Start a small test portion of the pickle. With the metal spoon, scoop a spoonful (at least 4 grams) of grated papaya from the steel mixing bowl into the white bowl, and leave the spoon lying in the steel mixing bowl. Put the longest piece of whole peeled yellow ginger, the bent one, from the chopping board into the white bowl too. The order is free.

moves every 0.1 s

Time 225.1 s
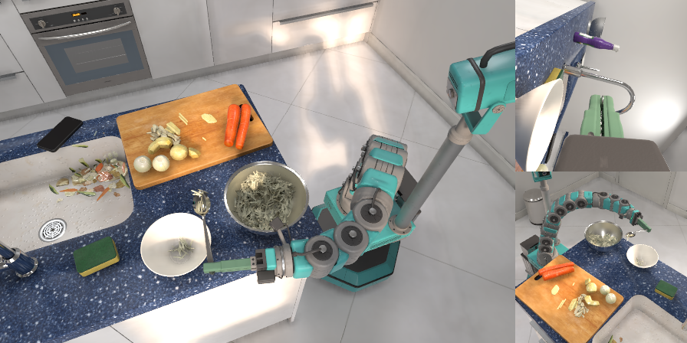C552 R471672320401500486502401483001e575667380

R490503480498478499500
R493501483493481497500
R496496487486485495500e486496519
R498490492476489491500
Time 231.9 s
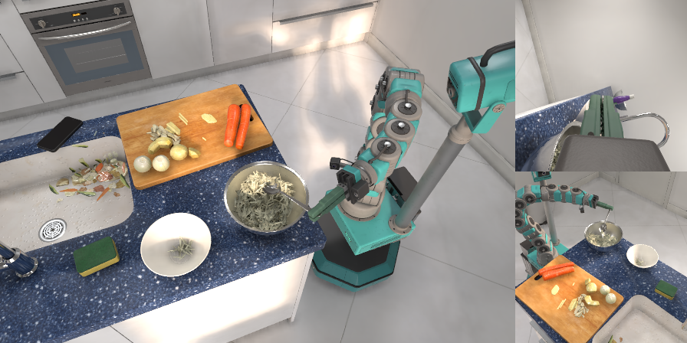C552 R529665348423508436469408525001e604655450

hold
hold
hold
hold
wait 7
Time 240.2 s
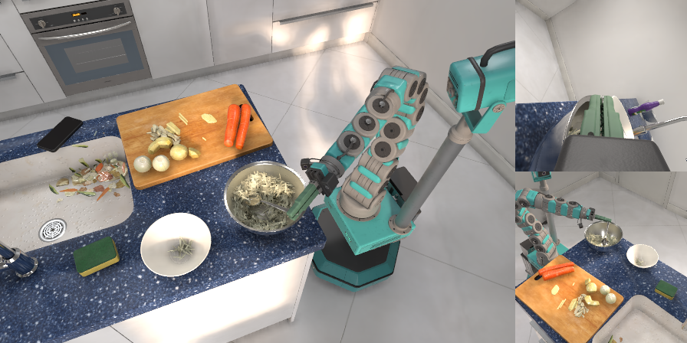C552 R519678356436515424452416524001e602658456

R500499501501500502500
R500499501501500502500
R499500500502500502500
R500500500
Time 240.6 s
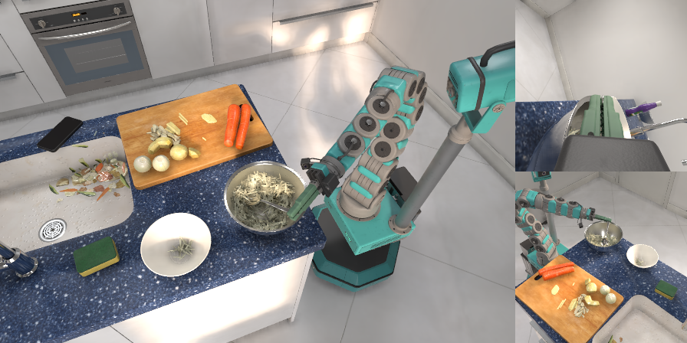C552 R519678355436514425454414523001e602658456

R500499501501500502500
R500499501501500502500
R500499500502500502500
R500499500502500502500
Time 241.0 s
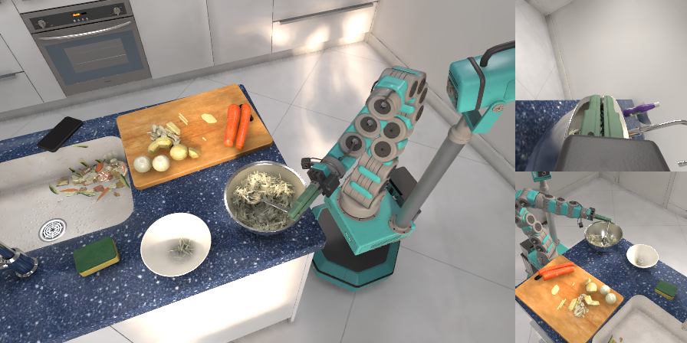C552 R520677355436514425456413521001e602658455

R500500501501500502500
R500500501501500502500
R499499501502500502500
R499499500502501502500
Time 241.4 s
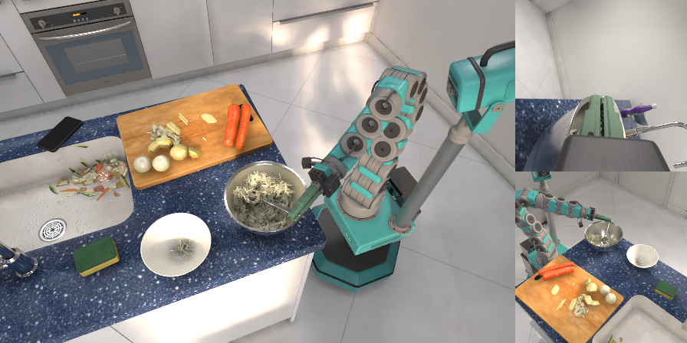C552 R520677355435514425459411519001e603658455

R500500500501500503500
R501500500501500503500
R500499500502501503500
R501499499502500503500
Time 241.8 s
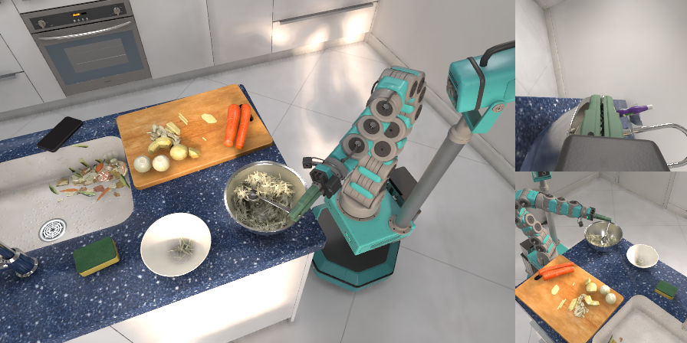C552 R520677355434513426462409517001e602658455

R501500500502500503500
R500500500501501504500
R501500499502501504500e497502501
R501500499502500505500e500502499
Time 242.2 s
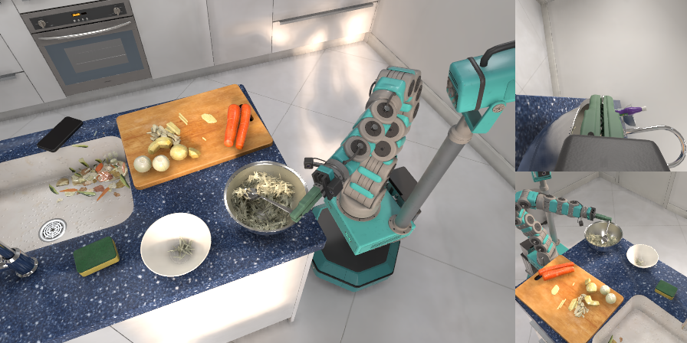C552 R521677354433511427467407515001e601659456

R502500499503500507500e497503501
R502501498504501508500
R503503497506501510500
R503503497507501513500
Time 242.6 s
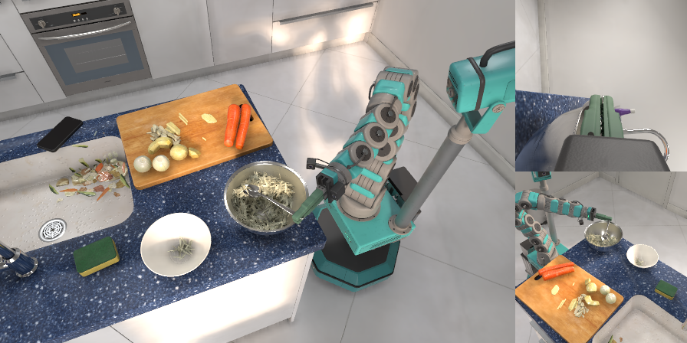C552 R522678353431507428480403509001e599660456

R504502497509500515500
R503501498511500516500
R503503497511500515500
R503503498510500513500
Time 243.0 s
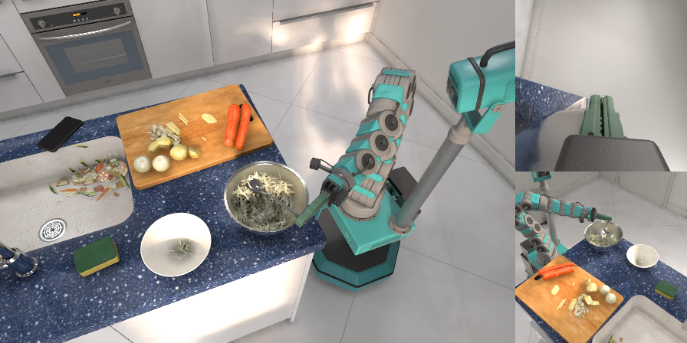C552 R524679352431502428503400495001e599662455

R501502499508501510500
R500501500505501506500
R500501500502500503500
hold
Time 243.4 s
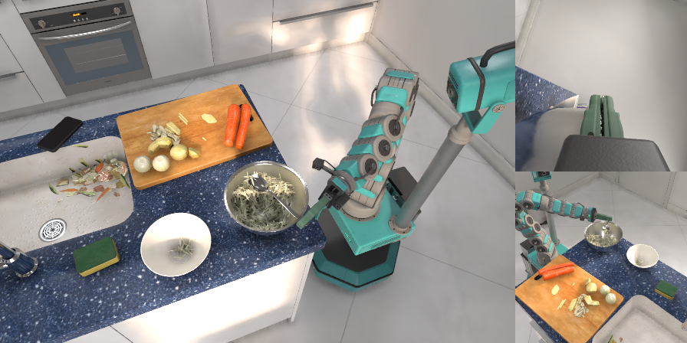C552 R525680351430500429513402486001e600662453

hold
hold
hold
hold
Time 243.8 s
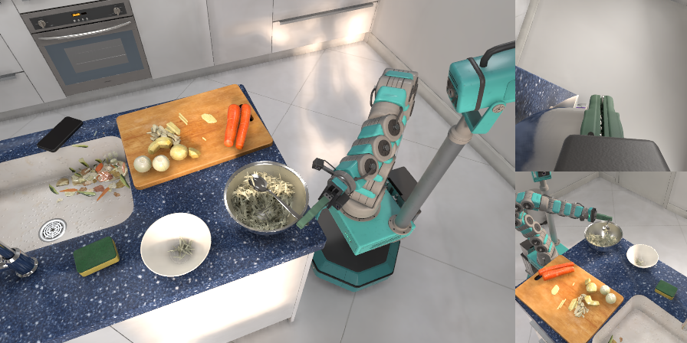C552 R525680351430500428513402486001e600662454

hold
hold
hold
hold
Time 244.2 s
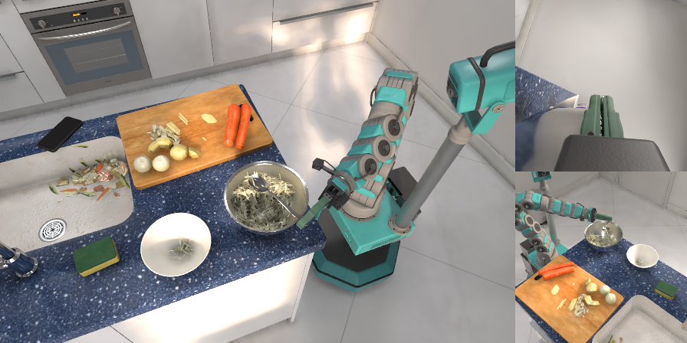C552 R525680351430500429513402487001e600662454

hold
hold
hold
hold
hold
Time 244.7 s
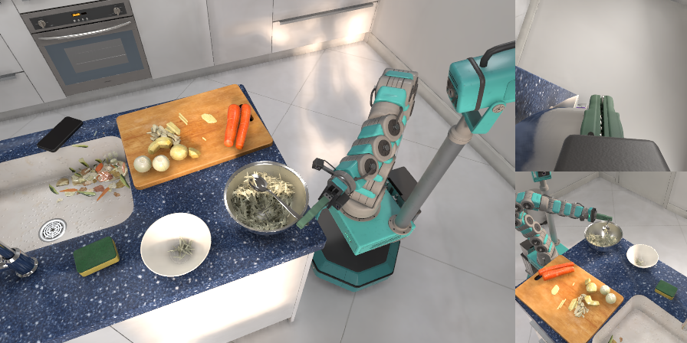C552 R525680351430500429513402487001e600662454

hold
hold
hold
hold
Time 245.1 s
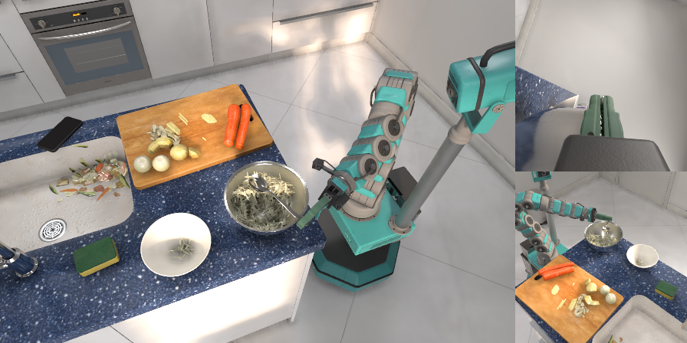C552 R525680351430500428513402487001e600662454

hold
hold
hold
hold
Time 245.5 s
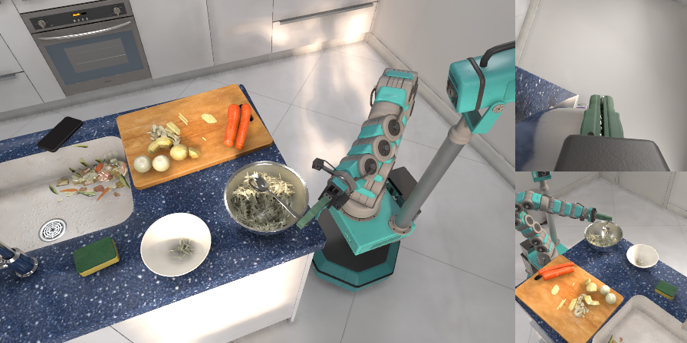C552 R525680351430500429513402487001e600662454

hold
hold
hold
hold
hold
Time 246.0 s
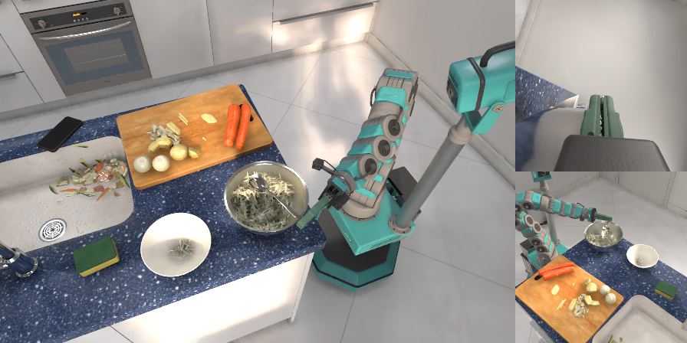C552 R525680351430500428513402487001e600662454

hold
hold
hold
hold
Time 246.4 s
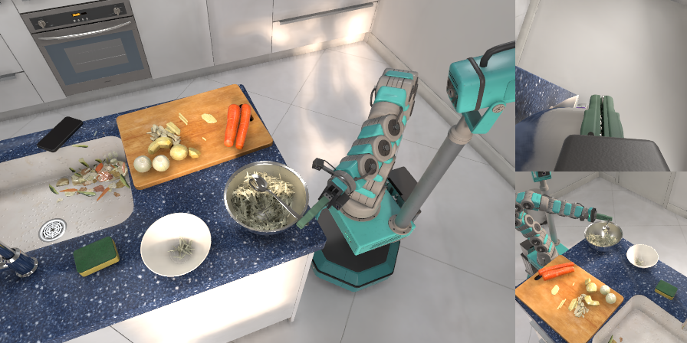C552 R525680351430500428513402487001e600662454

hold
hold
hold
hold
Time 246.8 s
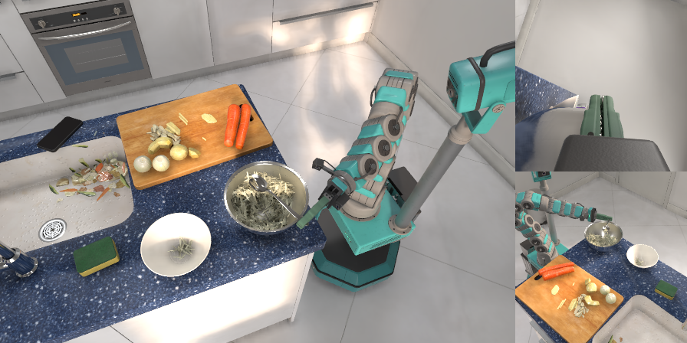C552 R525680351430500428513402487001e600662454

hold
hold
hold
hold
